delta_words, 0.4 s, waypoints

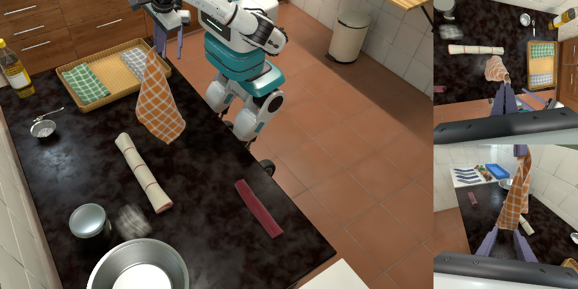R -171 837 1143, -4 64 -77, -100 0 5, 44. L -185 691 989, -20 96 19, -61 -28 74, 2. Base. Camera 1897, 0 77 64, 100 0 0

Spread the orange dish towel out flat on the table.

R right 0 L left 1 down 2 cw 16 close 1
